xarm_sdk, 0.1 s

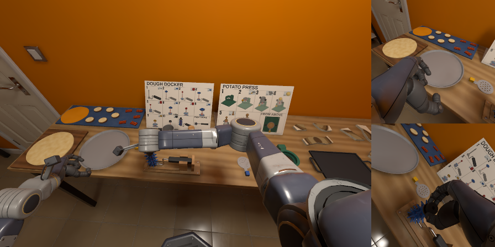R 501 74 143, 0 1 -100, 98 18 0, 20, tips 15 29 124, 24 64 124, 6 66 125, -10 43 56, -22 41 51. L 465 314 170, 37 -49 -79, -81 -59 -1, 29, tips 16 -16 107, 16 -77 107, 6 -44 74, -10 -40 66, -22 -39 60. Base. Head -12 46. Camera 113 -15 695, 68 -15 -72, -21 -98 0
right.set_servo_cartesian([500.9, 74.1, 143.0, 179.9, -0.6, 100.4])
right.set_gripper_position(180)
right.move_thumb(15.1, 29.4, 123.6)
right.move_index(23.6, 63.8, 124.4)
right.move_middle(6.2, 65.6, 124.8)
right.move_ring(-9.7, 43.1, 55.8)
right.move_little(-21.9, 41.4, 50.6)
left.set_servo_cartesian([465.2, 314.3, 169.8, -179.4, -37.8, -54.3])
left.set_gripper_position(261)
left.move_thumb(16.1, -16.1, 107.0)
left.move_index(16.1, -77.5, 107.4)
left.move_middle(6.2, -43.6, 73.9)
left.move_ring(-9.7, -40.1, 66.0)
left.move_little(-21.6, -39.0, 59.5)
base.move(0.0, 0.0, 0.0)
head.move(-12.2, 45.7)

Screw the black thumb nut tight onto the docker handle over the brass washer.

right.set_servo_cartesian([500.5, 73.4, 143.4, 180.0, 0.0, 75.4])
right.set_gripper_position(47)
right.move_thumb(18.1, 54.4, 114.6)
right.move_index(22.2, 53.6, 121.7)
right.move_middle(5.2, 51.6, 118.8)
right.move_ring(-9.8, 43.4, 55.7)
right.move_little(-21.4, 41.1, 51.3)
left.set_servo_cartesian([465.1, 314.3, 169.9, -179.4, -37.8, -54.4])
left.set_gripper_position(260)
left.move_thumb(16.0, -16.2, 107.1)
left.move_index(16.1, -77.3, 107.4)
left.move_middle(6.3, -43.9, 73.1)
left.move_ring(-9.8, -40.0, 66.0)
left.move_little(-21.2, -39.4, 59.4)
base.move(0.0, -0.2, 0.0)
